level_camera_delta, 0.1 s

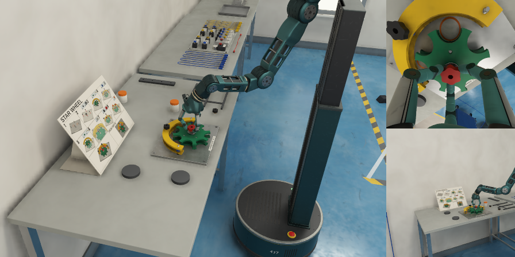R 15 968 1449, -4 100 -5, 100 3 -4, 36, tips 0 -26 152, 23 13 152, -23 13 151. Base. Camera 1053, 1 56 83, 100 -2 0

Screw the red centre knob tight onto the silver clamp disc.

R500502500500521500485t500520491i474485485m526487486 B500500500
